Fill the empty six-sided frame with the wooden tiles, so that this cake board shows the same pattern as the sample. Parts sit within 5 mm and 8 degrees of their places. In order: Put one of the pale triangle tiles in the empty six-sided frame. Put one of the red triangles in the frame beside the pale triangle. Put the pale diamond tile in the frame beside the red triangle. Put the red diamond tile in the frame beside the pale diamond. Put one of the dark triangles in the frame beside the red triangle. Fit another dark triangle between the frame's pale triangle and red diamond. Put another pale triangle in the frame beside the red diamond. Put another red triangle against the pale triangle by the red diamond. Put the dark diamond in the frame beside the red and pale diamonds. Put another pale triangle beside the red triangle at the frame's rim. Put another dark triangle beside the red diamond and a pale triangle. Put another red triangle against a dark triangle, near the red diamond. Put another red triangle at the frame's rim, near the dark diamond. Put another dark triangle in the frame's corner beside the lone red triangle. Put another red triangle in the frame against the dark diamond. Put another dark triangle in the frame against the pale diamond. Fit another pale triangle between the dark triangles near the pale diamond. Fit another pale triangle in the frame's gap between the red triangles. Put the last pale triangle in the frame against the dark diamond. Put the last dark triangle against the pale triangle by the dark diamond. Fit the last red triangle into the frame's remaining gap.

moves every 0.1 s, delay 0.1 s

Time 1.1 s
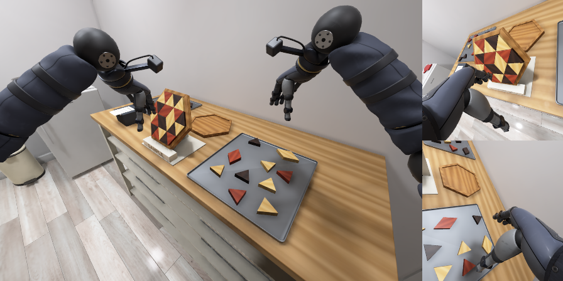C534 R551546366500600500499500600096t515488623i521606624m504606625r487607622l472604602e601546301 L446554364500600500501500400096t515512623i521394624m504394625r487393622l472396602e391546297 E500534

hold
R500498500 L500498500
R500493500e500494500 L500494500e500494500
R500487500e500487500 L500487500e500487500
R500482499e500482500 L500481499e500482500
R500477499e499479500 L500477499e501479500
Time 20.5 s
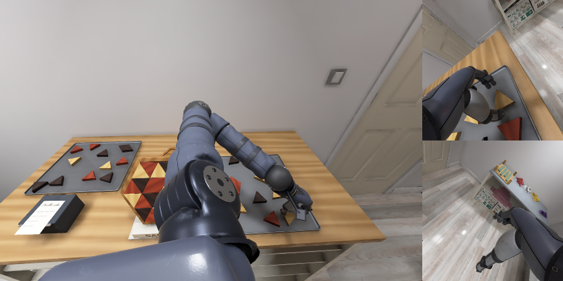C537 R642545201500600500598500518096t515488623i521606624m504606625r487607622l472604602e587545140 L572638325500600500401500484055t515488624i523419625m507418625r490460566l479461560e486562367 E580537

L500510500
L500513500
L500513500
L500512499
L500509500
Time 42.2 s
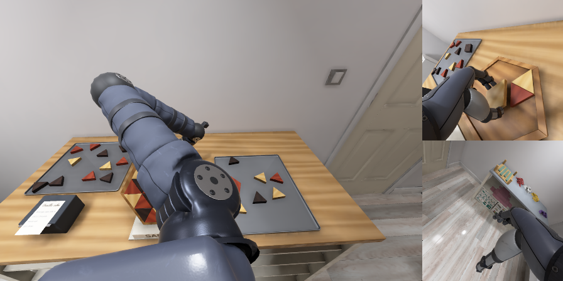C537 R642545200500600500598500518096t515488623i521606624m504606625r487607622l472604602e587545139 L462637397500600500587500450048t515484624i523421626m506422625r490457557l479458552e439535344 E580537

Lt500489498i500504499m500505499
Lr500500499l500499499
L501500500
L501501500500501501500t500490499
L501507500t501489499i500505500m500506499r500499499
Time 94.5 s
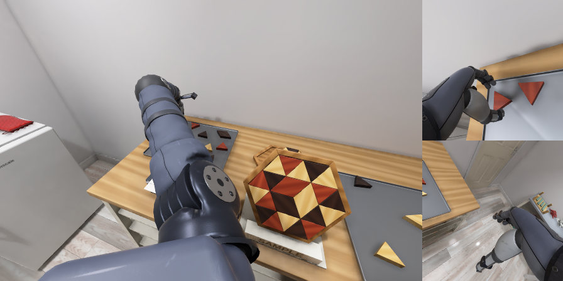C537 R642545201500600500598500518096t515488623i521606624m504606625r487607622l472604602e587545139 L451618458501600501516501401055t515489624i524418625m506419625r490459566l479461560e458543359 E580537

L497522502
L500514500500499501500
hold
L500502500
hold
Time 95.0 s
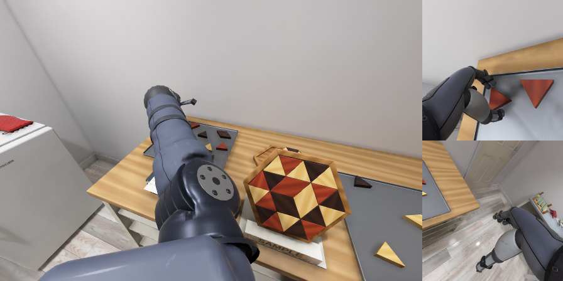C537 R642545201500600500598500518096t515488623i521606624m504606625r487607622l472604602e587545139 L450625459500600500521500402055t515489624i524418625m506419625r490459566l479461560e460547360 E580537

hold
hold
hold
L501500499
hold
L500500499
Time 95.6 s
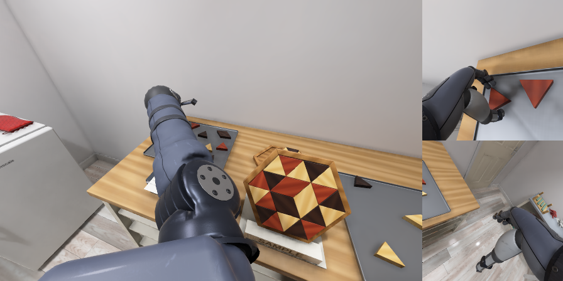C537 R642545201500600500598500518096t515488623i521606624m504606625r487607622l472604602e587545139 L450625459500600500520500402055t515489624i524418625m506419625r490459566l479461560e461548361 E580537

hold
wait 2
Lt500495500i500505500m500508500
L499501500m500509500
Lt500495500i500505500m500504500
Lt500496500i500505500m500503500
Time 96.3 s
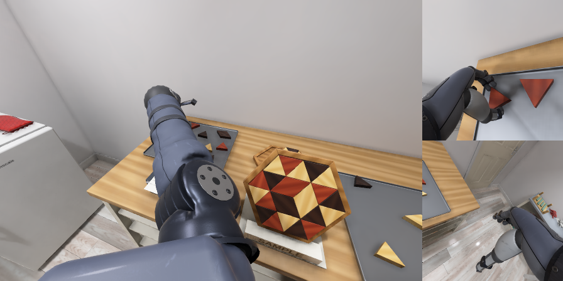C537 R642545201500600500598500518096t515488623i521606624m504606625r487607622l472604602e587545139 L450625459500600500520500402046t515485624i524423625m506426625r490459566l479461560e460548361 E580537

Lt500496500i500505500
Lt500496500
Lt500499500i500499500m500499500
L500498500t500496500i500501500m500501500r500500499l500500499
L500491500t501491498i500503499m500504499r500500497l501500497
L502482499500501500500t501489498i499505499m500505499
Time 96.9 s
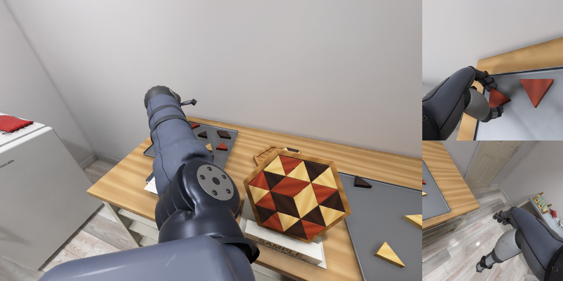C537 R642545201500600500598500518096t515488623i521606624m504606625r487607622l472604602e587545139 L450625459500600500520500402040t515481624i524426625m506426625r490459565l478461559e460547360 E580537

L510472494500505500500i499505499r500500497l501499497
L521467489500509500500t500491499i499507499m500506499r500500497l501499497
L537474482500513500500
L550485476500516500500r500500497l500500498
L557494474500518499500t500490498m501505499r500500497l500500498
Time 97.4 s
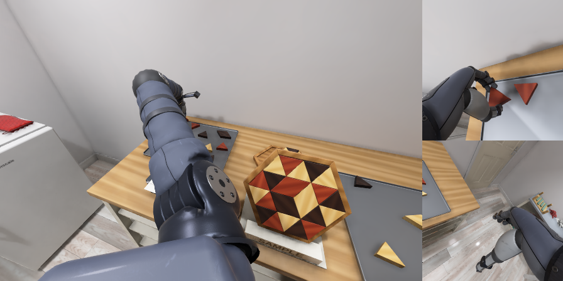C537 R642545201500600500598500518096t515488623i521606624m504606625r487607622l472604602e587545139 L459612454499600500508500400036t515479624i524428625m505428625r490459561l479460555e457534356 E580537

L557498474500519499500
L557500473499520499500t500491499i499504500m501504499r499499497l500499498e503485495
L556500473499521499500t501492499e502490496
L557501473500522499500t501493499i499503500m500503499e499497498
L557500473500523499500t501495499r500498499l500499499
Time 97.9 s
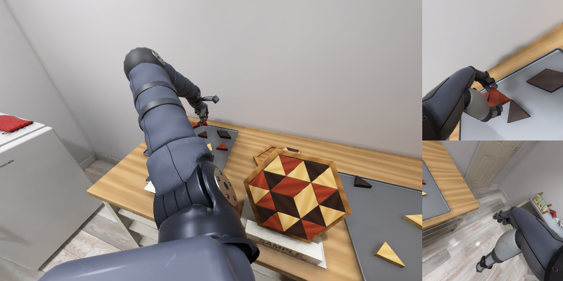C537 R642545201500600500598500518096t515488623i521606624m504606625r487607622l472604602e587545139 L492610439500600500469500405036t515479624i524428625m506428625r490459557l479459552e458522352 E580537

L556500473499523500500t500496499i499502499m500502499r500499501l500500501
L556500474499523500500t500497500m501501500r500500502l500500502
L557500474500523499500t500498500i499501500r500501503
L557500473500523499500t500493499i499503500m501503500l501501502
L556500473500523499500t500490498i499504499m500505498r500499500l501500500
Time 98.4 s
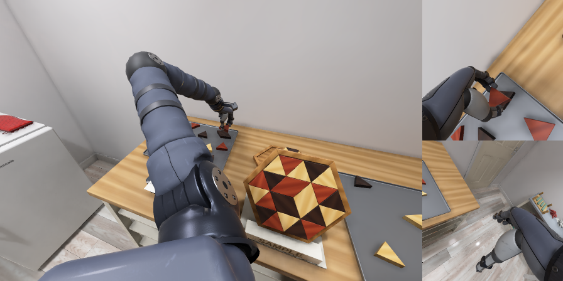C537 R642545201500600500598500518096t515488623i521606624m504606625r487607622l472604602e587545139 L523611425500600501432500427038t515480625i524428625m506428625r490459559l478459553e459528355 E580537

L556500473500523500500t500491498i499504499r500499498l500499498
L556500474499522500500t500493499i499505499m500505499l500499498
L556501474499520500500
L557500474500519499500t501491498
L555500474500518499500t501491499r500499499
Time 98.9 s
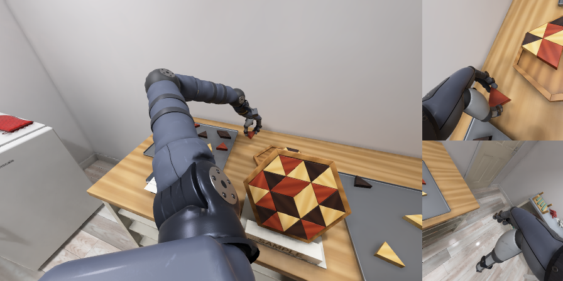C537 R642545201500600500598500518096t515488623i521606624m504606625r487607622l472604602e587545139 L550611412499600500410499456036t515480624i524428625m506429625r490458557l478459552e465538361 E580537

L550501476500516499500t501492499i499504500
L544504479500513500500t500494499i499503500m501503499
L536508483500509500500t500495499r500501501l500500501
L527511487500507499500t500496499i499502499m501502499r500501502l500501502
L516511492500505499500t500497500r500501503l501501503
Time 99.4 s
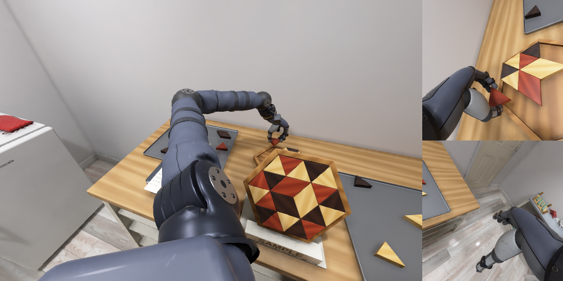C537 R642545201500600500598500518096t515488623i521606624m504606625r487607622l472604602e587545139 L577613399500600500401500483037t515480624i524428626m506429625r490458557l478459552e481555367 E580537

L507510496500503500500r500501503
L502506499t500493500i499503500
Lt501489498i499504499m500504499r499500500
L500500500t501490498r500499498l500499498
Lt500493498i499504499m500504499
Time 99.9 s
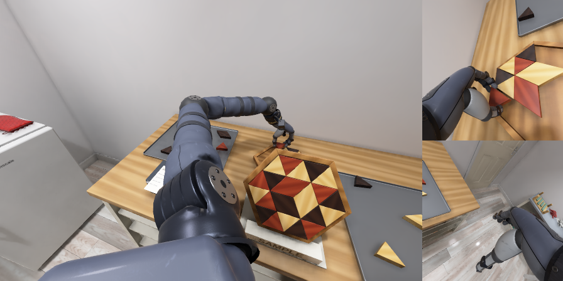C537 R642545201500600500598500518096t515488623i521606624m504606625r487607622l472604602e587545139 L580617398500600500401500487036t515479625i524428625m506428625r490459560l479460555e483558367 E580537

Lt500496500i499503500m500503500r500500499l500500499
L500503500t500495499m500503499
L501506501t500492499i499504500m500505499
L501507501t500493499m501504499r500500499
L500505500t500495499i499503499m501503499
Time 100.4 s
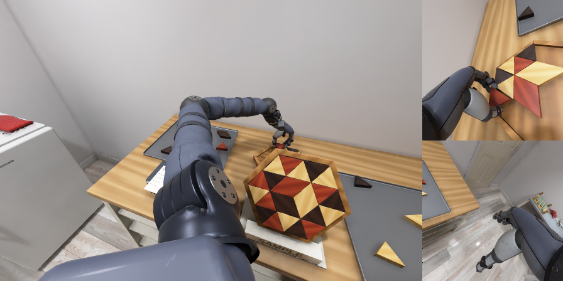C537 R642545201500600500598500518096t515488623i521606624m504606625r487607622l472604602e587545139 L580618398500600500401500487036t515480624i524428626m506429625r490458559l478459553e484558367 E580537

L500503499t500496499i499502499m501502499r500500501
L500503498t500496500l500500501
L500501498r500501502l500501502
L500500498t501491499i499504500m500504499r500500501
L500499497t501489498r500499499l501500499
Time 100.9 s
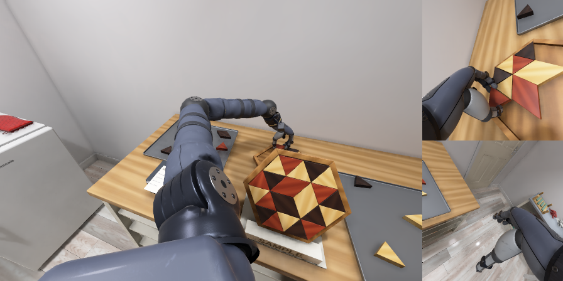C537 R642545201500600500598500518096t515488623i521606624m504606625r487607622l472604602e587545139 L580620398500600500401500487037t515481625i524429625m506429625r490459560l478460555e484558367 E580537

L500499497t501492499r500499498
Lt500495499i499503499m501503499
Lt500496499
Lt500497500i499502500m501502500r500501501l500500501
L500500501r500501502l500500502
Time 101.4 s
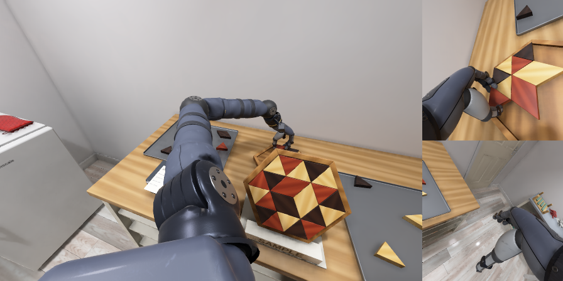C537 R642545201500600500598500518096t515488623i521606624m504606625r487607622l472604602e587545139 L580619397500600500401500487037t515480624i524429625m506429625r490458559l479460553e484558367 E580537

Lt501493499
Lt501495499
hold
Lt500497499r500500501
Lt500498500l500500501
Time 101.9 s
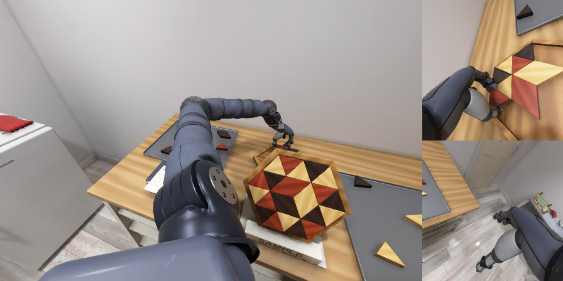C537 R642545201500600500598500518096t515488623i521606624m504606625r487607622l472604602e587545139 L581620397500600500401500487037t516480624i524428626m506428626r490459561l479460555e484558367 E580537

L500501500500500499500m500502499r500500502
L499503500501500497500i500502499l501501502
L497504499501500492500r500500502
L495504499501500488500
L495503499502500486500i499501500l500500501
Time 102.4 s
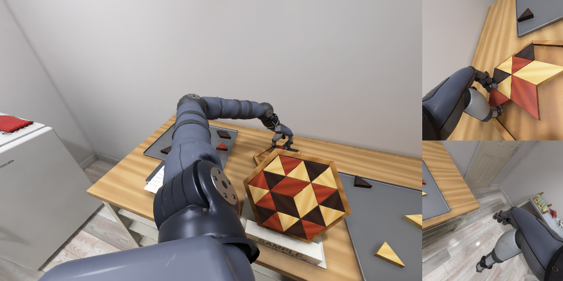C537 R642545201500600500598500518096t515488623i521606624m504606625r487607622l472604602e587545139 L580621397508600501401508487038t515481625i524428625m506429625r490459563l479461557e482556367 E580537

L495503499502500486500t500495499i499502500
L497502500501500491500t500494499r500500499l500500499
Lt500495500
hold
Lt500497500
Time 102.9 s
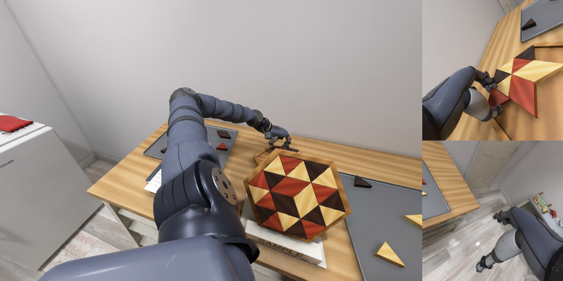C537 R642545201500600500598500518096t515488623i521606624m504606625r487607622l472604602e587545139 L579622397524597503404524487037t515480625i524428626m506428625r490459563l479461557e477551366 E580537

Li499501500
Lt500499500i500501500m500501500
L501500501t500501500i500499500m500499500
L501499501t500502500i500498500m500498500
L500497500t500503500i500496500m500496500
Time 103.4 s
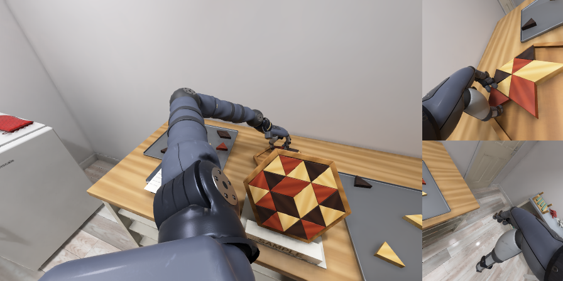C537 R642545201500600500598500518096t515488623i521606624m504606625r487607622l472604602e587545139 L580622397524597503404524487040t515482625i524427626m506427625r490459563l479461557e477551366 E580537

L500494499t500504500i500495500m500495500
L500491499t500507500i500492500m500492500r500500502l500500501
L501489500l500500502
L505488501t500503499
L521486503500500498500r500500502l500500502
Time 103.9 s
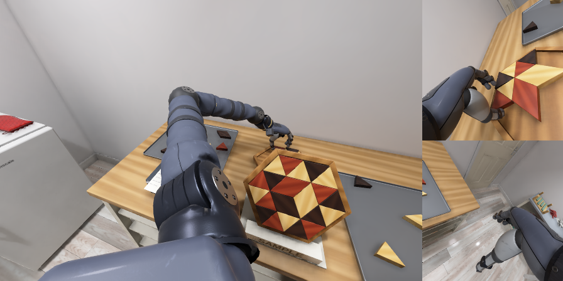C537 R642545201500600500598500518096t515488623i521606624m504606625r487607622l472604602e587545139 L581617397524597503404524487055t515489625i524418626m506419625r490459564l479461558e477550366 E580537

L539486504501500496500i499500500
L549492504
L548499503500500499500
L539504501
L527505501
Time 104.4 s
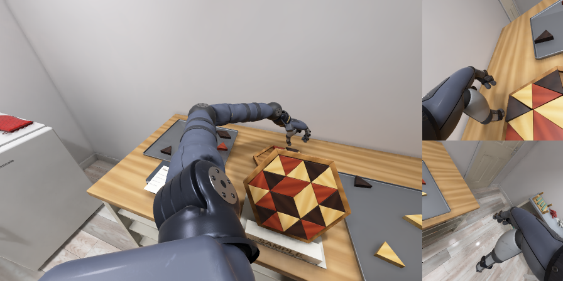C537 R642545201500600500598500518096t515488623i521606624m504606625r487607622l472604602e587545139 L601614399527596503405527488055t515488624i523418626m506418625r490459566l478461560e489564367 E580537

L514506500
L505506500
L501504500
hold
hold
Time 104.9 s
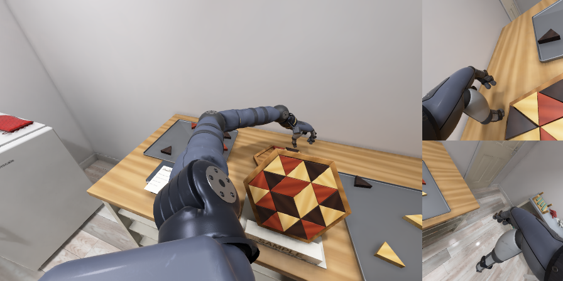C537 R642545201500600500598500518096t515488623i521606624m504606625r487607622l472604602e587545139 L607616399527596503405528488055t515488624i523418626m506418625r490459566l478461560e498570366 E580537

hold
L496504501
L493508502
L493509501
L495506500
L497504498
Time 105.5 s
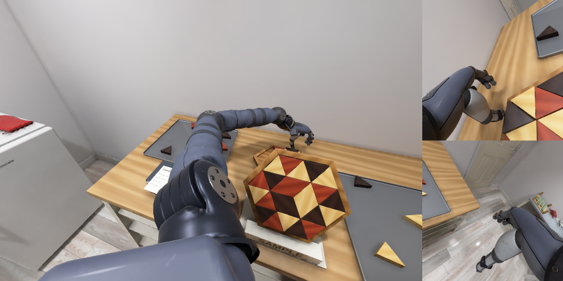C537 R642545201500600500598500518096t515488623i521606624m504606625r487607622l472604602e587545139 L605619400528596503405528488055t515488624i523418626m506418625r490459566l478461560e496570366 E580537

L498501497
L499500496
L500500496
hold
L500500498
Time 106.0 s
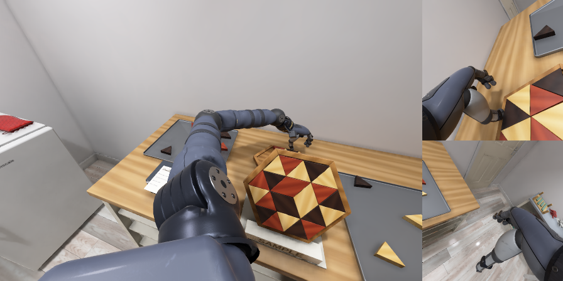C537 R642545201500600500598500518096t515488623i521606624m504606625r487607622l472604602e587545139 L604620398528596504405528488055t515488624i523418626m506418625r490459566l478461560e495569366 E580537

hold
hold
L501499501
L501497502t501500501
L500491503
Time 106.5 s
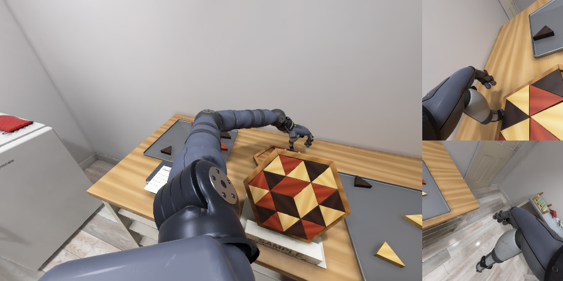C537 R642545201500600500598500518096t515488623i521606624m504606625r487607622l472604602e587545139 L604620398527596504405528488055t515488624i523418626m506418625r490459566l478461560e495570366 E580537

L498487503
L498490502
hold
L500499500t500500499
hold
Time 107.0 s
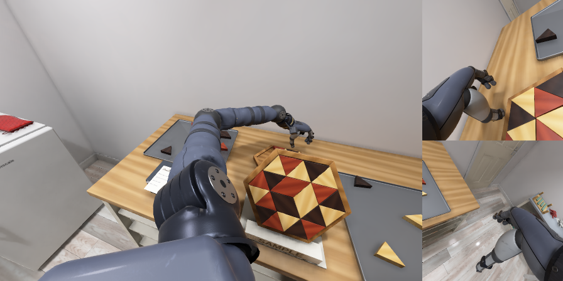C537 R642545201500600500598500518096t515488623i521606624m504606625r487607622l472604602e587545139 L604616399527596503405528488055t515488624i523418626m506418625r490459566l478461560e494568366 E580537

hold
hold
L495493501t500505500i500496499m501495500
L487488503500499501500
L471487506500499502500i500496500
L456490508500499503500m500499500
